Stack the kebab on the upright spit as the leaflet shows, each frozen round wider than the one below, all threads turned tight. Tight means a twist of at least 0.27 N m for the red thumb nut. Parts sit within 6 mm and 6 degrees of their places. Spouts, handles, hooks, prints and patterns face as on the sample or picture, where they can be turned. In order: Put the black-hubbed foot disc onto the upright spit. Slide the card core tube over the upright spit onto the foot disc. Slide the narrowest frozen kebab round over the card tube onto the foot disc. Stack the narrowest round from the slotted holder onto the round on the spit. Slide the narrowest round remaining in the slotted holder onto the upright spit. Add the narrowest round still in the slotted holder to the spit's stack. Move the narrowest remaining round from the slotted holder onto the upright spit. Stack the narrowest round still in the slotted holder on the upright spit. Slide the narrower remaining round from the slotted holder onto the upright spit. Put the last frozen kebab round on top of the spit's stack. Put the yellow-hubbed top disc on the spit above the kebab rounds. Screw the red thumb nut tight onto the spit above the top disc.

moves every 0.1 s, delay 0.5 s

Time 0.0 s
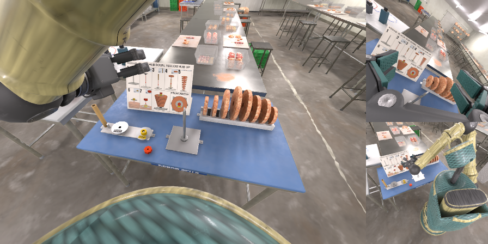C547 R457542340524530592593467486112e545463271 E532547

hold
B495500505
B484500519
R498499498 B469499536
B456498551
R497499497 B447497560
B444497563
B447497559
B455498550
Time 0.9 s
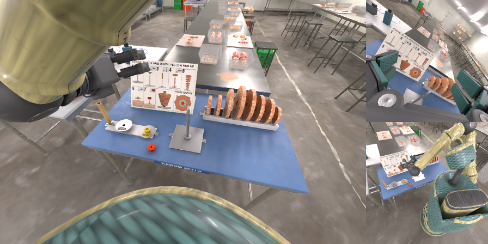C547 R457542340524530592594467486112e547463271 E532547

B468499535
B483499518
R503501503
R503501503
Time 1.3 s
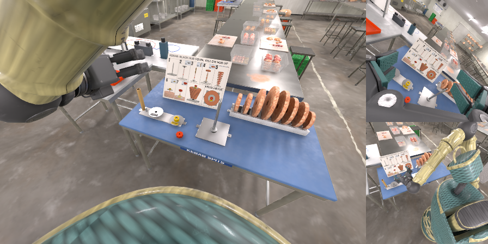C547 R457542339524530592593467486112e548463272 E532547

hold
hold
hold
hold
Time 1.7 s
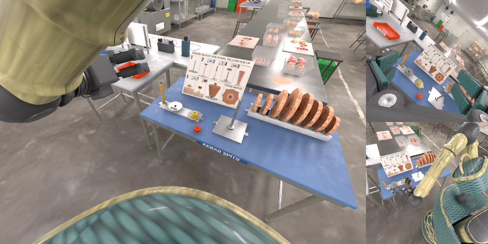C547 R457542339524530592593467486112e545463271 E532547

B500500500 E496500
E476500
E447500
E420500
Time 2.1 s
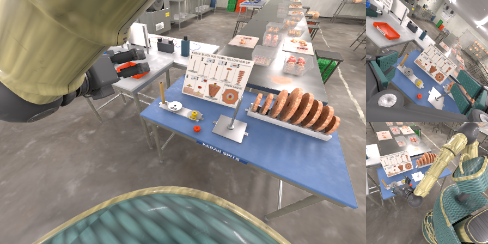C547 R458542340524530592593467486112e545463271 E532547

E410500
E422500
hold
hold
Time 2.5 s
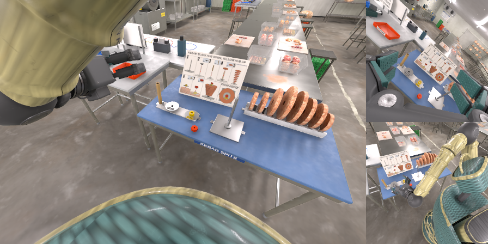C547 R452542338520530593594467491112e543463273 E529547

hold
hold
hold
hold
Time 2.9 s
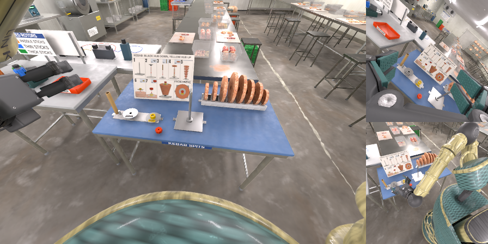C547 R418542316486530594591467524112e525463286 E509547

hold
R499508509497499498500
R498517519493497496500
R498523531489494495500
R499526536486492495500
R499528540484490495500
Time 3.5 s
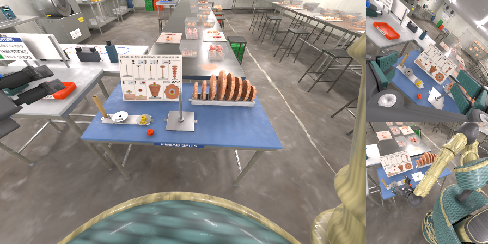C547 R413542312482530594590467528112e523463288 E506547

R499530543484488496500
R499531545486487498500
R500532546487486500500
R500533545487486501500
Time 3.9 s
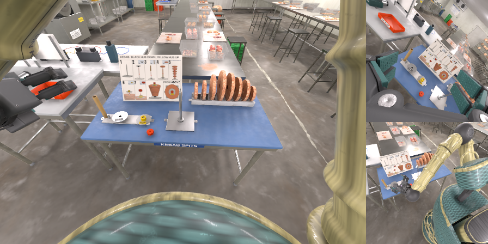C547 R413550321479542588586466537112e526467296 E506547

R501534544488485503500
R501536543490484505500
R502538541491484506500
R502540538492484507500
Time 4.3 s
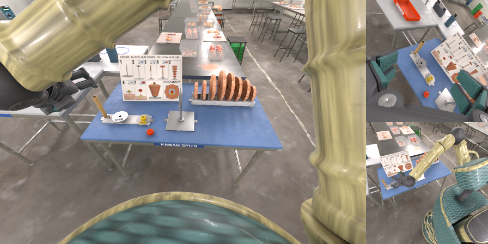C547 R412563340467561572576472558112e538480317 E506547

R501542535493484508500
R501545532495486509500
R500547529497488509500
R498549525498491508500
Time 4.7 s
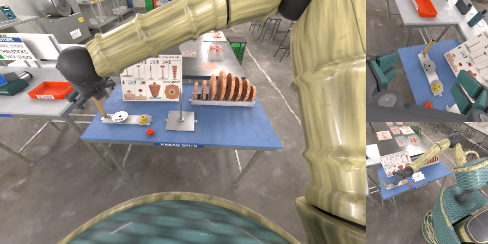C547 R412578359451570552562486578112e553501335 E506547

R497550524500494507500
R495551523501499505500
R494551523502503504500e497560513
R492550522503508503500e494570512
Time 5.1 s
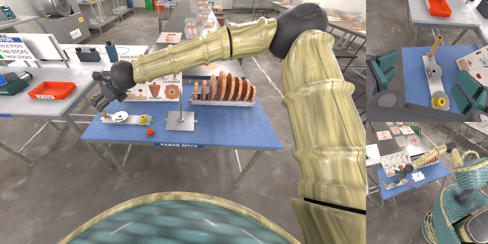C547 R412597373434567533544500590112e566524347 E506547

R491548522503512501500e489571509
R490536518503513500500e485556505
R491525513503511500500
R495512507
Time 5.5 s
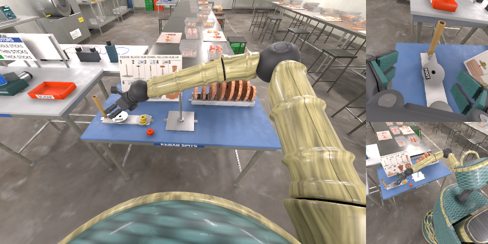C547 R410618384426561528538504592112e568546354 E506547

R499501503501503500500
hold
hold
R496500502
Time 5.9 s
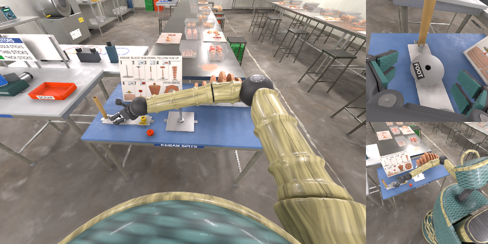C547 R407637392431559541551501586112e564572358 E506547

R492501504
R491501505
R492502505
R491505507500499500500
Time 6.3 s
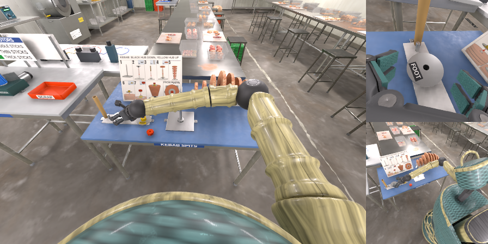C547 R406638394432559544555500584112e562578358 E506547

R488509508
R487510507
R490508506
hold
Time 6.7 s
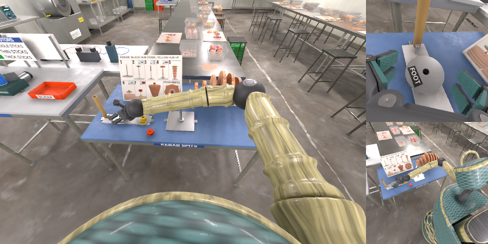C547 R403639395432559544555500584112e559578358 E506547

R499501500
hold
hold
R500500500500500500460
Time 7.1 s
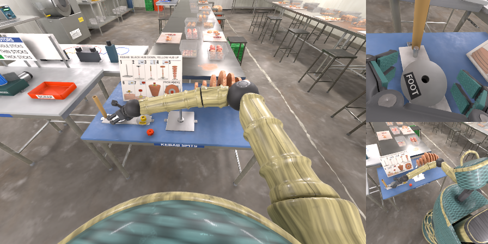C547 R398643398432559544554500584112e554579358 E506547

R500500500500500500460
R500500500500500500460
R500500500500500500460
R500500500500500500490
R500500500500500500490
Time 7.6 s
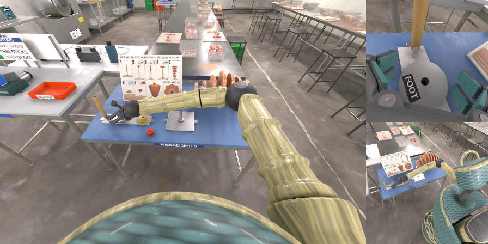C547 R398643399432559544554500584112e552580358 E506547

R500500500500500500490
hold
hold
hold
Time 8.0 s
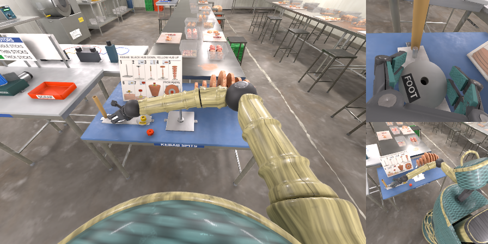C547 R398643399432559544554500584089e552580358 E506547

R500499500
R500493500
R501485500500501500500
R507480498501504501500
R516478497503507502500
R527474497504511503500
R536469496503513504500
R539466494501513503500
R540465495499512502500
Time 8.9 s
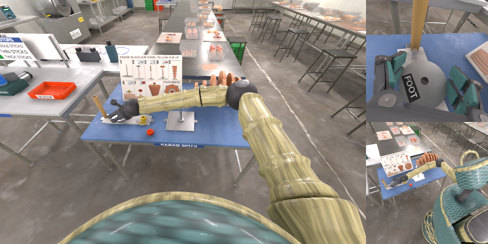C547 R398641399432559544555500584089e553578358 E506547

R539466495498510500500
R539466496496509499500e528478495
R540465497495507498500
R541465498494505498500
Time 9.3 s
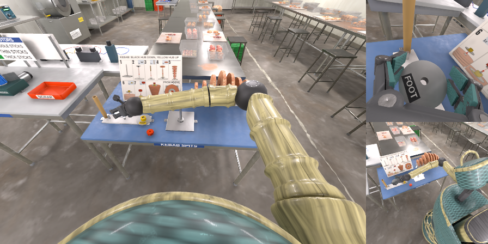C547 R409629397437554556566499575089e563579358 E506547

R542467498493503497500
R542468499493501497500
R543470500494499497500
R545472501495498497500e541480481
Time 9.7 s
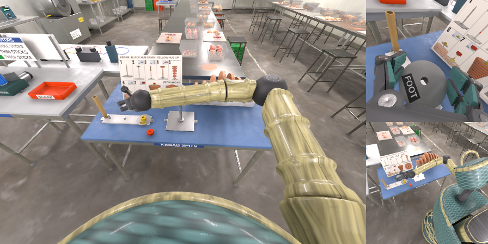C547 R426615395446555564577502563089e576572356 E506547

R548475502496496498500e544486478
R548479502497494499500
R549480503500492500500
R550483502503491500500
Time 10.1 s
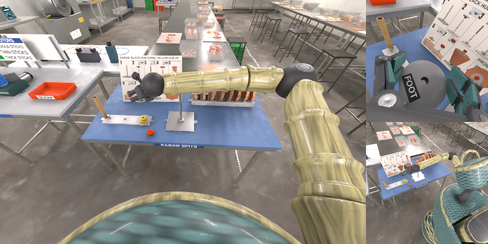C547 R444601395451562561580505559089e592559351 E506547

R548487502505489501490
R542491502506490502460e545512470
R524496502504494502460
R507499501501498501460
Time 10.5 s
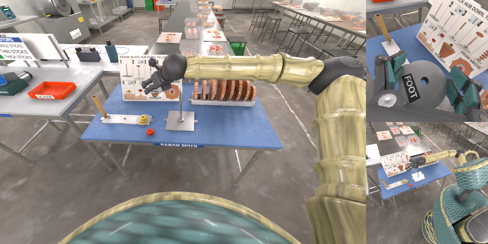C547 R464590395450567555577506563089e611551342 E506547

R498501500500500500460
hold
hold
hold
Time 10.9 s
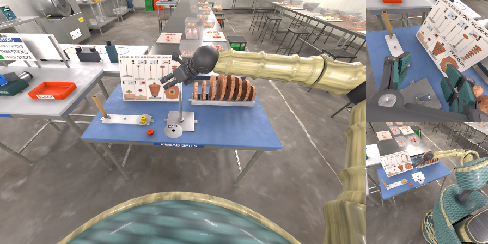C547 R484584396441562552567502574066e632553329 E506547

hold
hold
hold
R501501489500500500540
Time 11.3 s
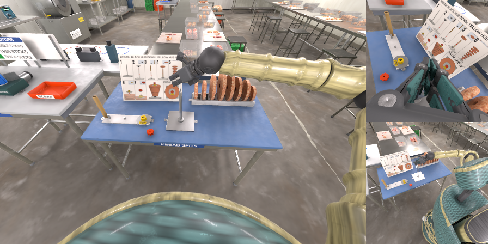C547 R486584396440561552566501575000e634554327 E506547

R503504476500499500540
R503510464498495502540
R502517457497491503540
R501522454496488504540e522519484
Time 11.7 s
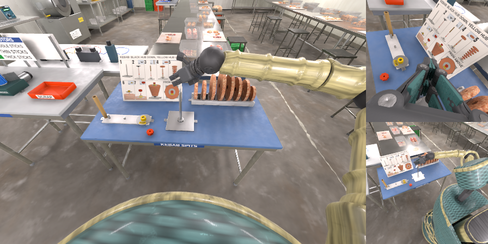C547 R486584396440561552566501575000e634554327 E506547

R499524452495485506540e520523484
R497526453495484506534e518527486
R496528455495484506500
R494530456496484506500
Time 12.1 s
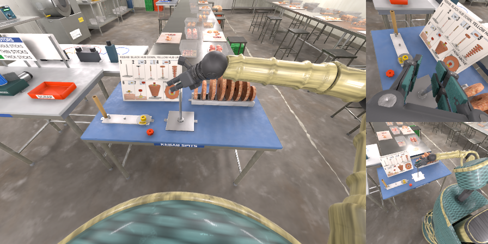C547 R487586387438561549564503577042e638555324 E506547

R493532457497485506500
R492534458498487506500
R491535460498488506500e502533496
R489537461499489505500e501534498
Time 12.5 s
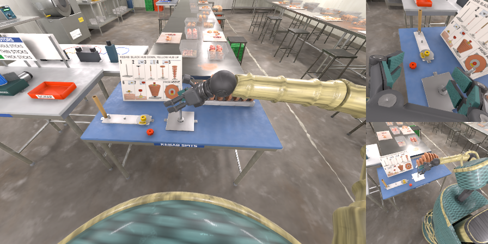C547 R487596367425558532547512588104e646564318 E506547

R489538464499490504500e497533500
R488539465500490504500
R487539467500490504500
R487541468501491503500
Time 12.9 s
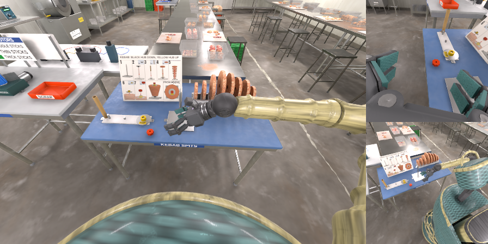C547 R484610349416553513526519595112e650575314 E506547

R487542470501491503500e490533503
R486542472501491503500e487536503
R487540476501492503500e488534502
R489532481502494502500e490527501
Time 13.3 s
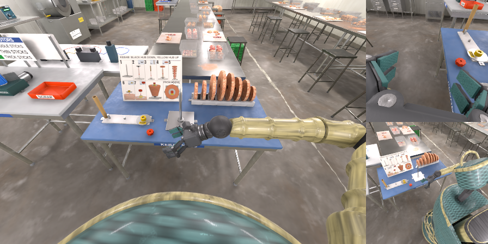C547 R480626333411546499510521597112e649590314 E506547

R493524487501496501500e492518501
R497513494e496509500
R499504498500499500500e499503500
hold
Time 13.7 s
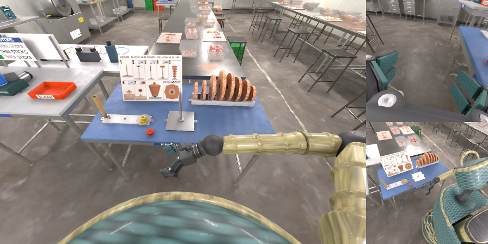C547 R474644320410542488496519598112e645604315 E506547

hold
R496510495501498500500
R493522490501496501500
R489535485502494502500
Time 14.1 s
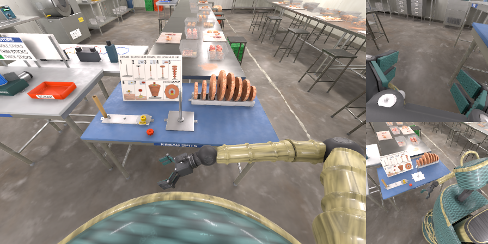C547 R471655314410540483489518598112e641613315 E506547

R488545482503492502500
R486550481503490502500
R487552483503490502500
R488553484503489502500
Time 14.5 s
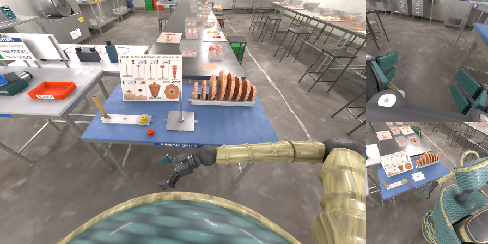C547 R470656313410540482487517598112e640614316 E506547

R490553486503489501500
R490553488503488501500
R492553488503486501500
R494554489503485502500
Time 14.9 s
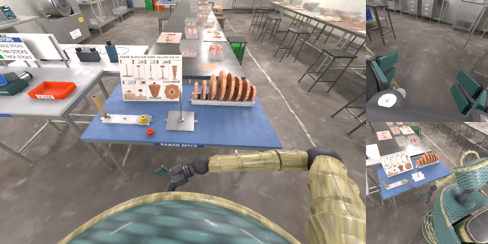C547 R465674306412538472475513596112e634629314 E506547

R496554490503483502500
R498551491502482501500
R499546492502481501500
R500541492501481501500
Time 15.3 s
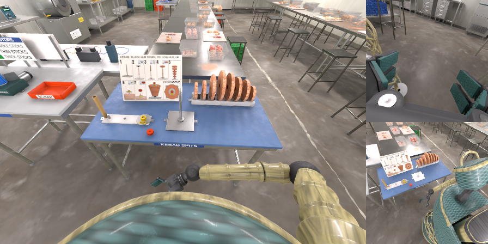C547 R460697300417537459459508591112e624648308 E506547

R501538492501481501500
R502537491500481501500
R502536490500482501500
R500531489500486500500
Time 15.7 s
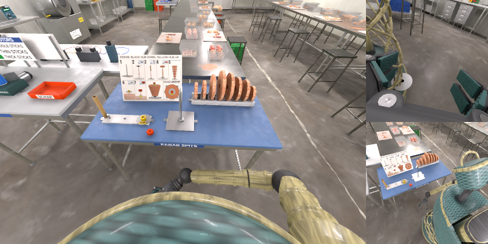C547 R459721295428536441437503578112e611661306 E506547

R498524489500491500500
R498514493
hold
hold
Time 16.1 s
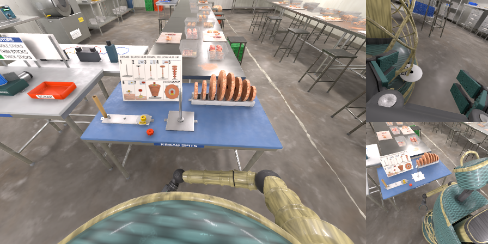C547 R459738292447535423418501557112e595668309 E506547

hold
R498501499500496500500
R496503498500491500500
R493505496499486500500
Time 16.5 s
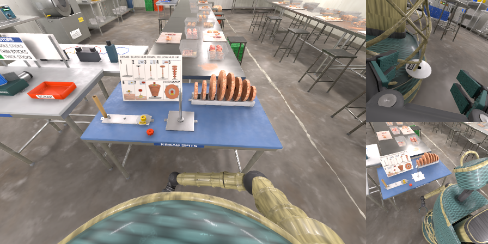C547 R459749287459534415410500544112e585672309 E506547

R492507496499482500500
R490507495499481500500
R490507495500481500500
R491508495500480500500
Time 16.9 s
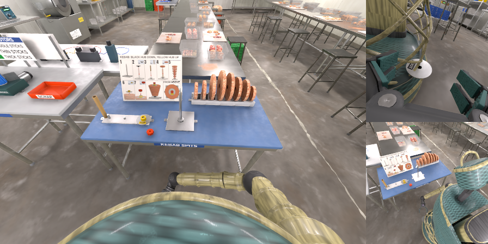C547 R459749287460534415409500542112e583672310 E506547

R491508495499480500500
R492509491499482500500
R494511486500486500500
R498513482501491499500
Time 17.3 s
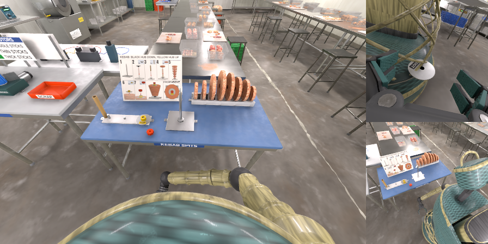C547 R455752285482532407402500520112e566672314 E506547

R501513481501495499500
R502508488
R501503495
hold
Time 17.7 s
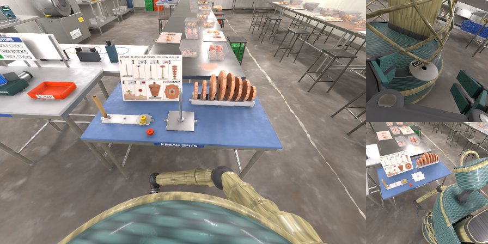C547 R452755283508531405400500491112e545671315 E506547

hold
R502503492499500501500
R503507484
R504509479
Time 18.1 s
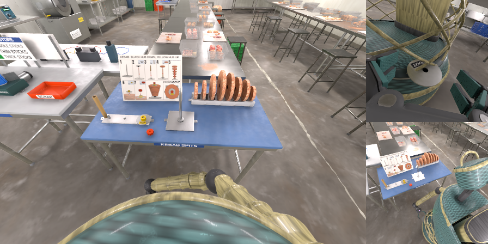C547 R451760276517531407402501482112e539673312 E506547

R503508479500501500500
R503506482
R502504488
R501502495
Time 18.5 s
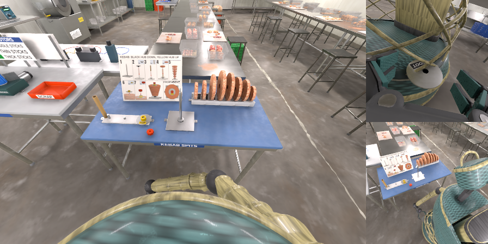C547 R452761273517531406402500482112e539674311 E506547

hold
hold
R500500500500500500475
hold
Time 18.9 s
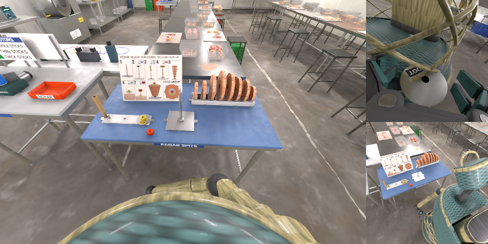C547 R453764265516531406401500483112e541677308 E506547

hold
hold
hold
R500500500500500500495
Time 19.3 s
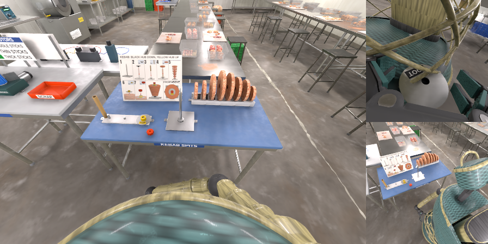C547 R454765264516531406401500483111e542678307 E506547

hold
hold
R499499500
R496496504
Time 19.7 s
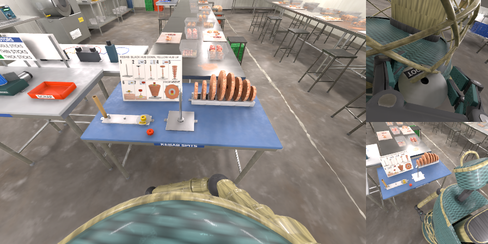C547 R454765264516531406401500483090e542678307 E506547

R492492509501499500500
R486492517
R481493522
R481494522
R484496519
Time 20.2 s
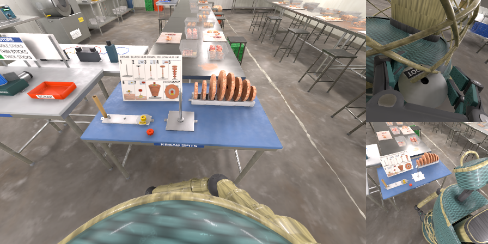C547 R453765264516531406401500483090e542677307 E506547

R491498511
hold
hold
hold
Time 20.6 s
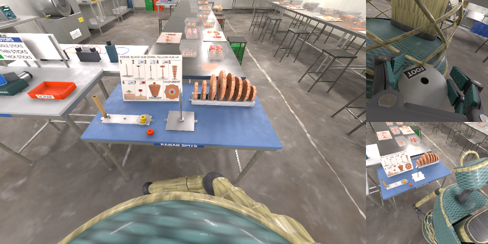C547 R447762272517531406402500482090e536675309 E506547

R497495502500505500500
R494491504501509500500
R491487505502514501500
R489483505502518501500
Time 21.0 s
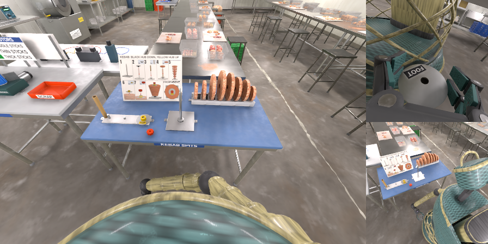C547 R444761276517531407402500482090e530674310 E506547

R489479506501520502500
R489477506500520502500
R489473506500520502500
R491469506500520503500
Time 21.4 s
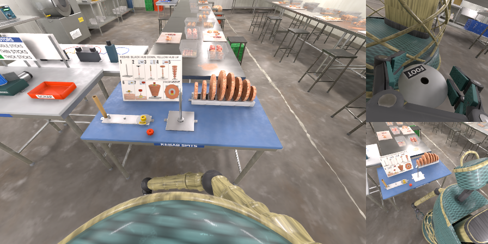C547 R442758277508533406400500491090e534674311 E506547

R494465507500520503500
R496461508499520503500
R499455509499520503500
R502450509499520503500
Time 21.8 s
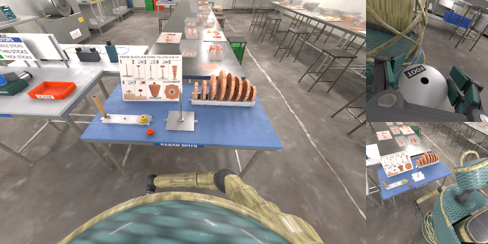C547 R437749279481534408402498519090e551674313 E506547

R505447510498519504500
R508446511498518504500
R511445512498517503500
R513445513498516503500
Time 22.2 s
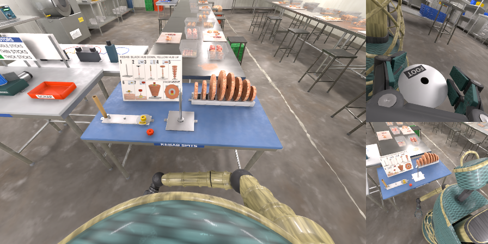C547 R434734283454534418412494547090e570673312 E506547

R514447514498514503500
R515448515498513503500
R516448516498512503500
R517448517498512503500
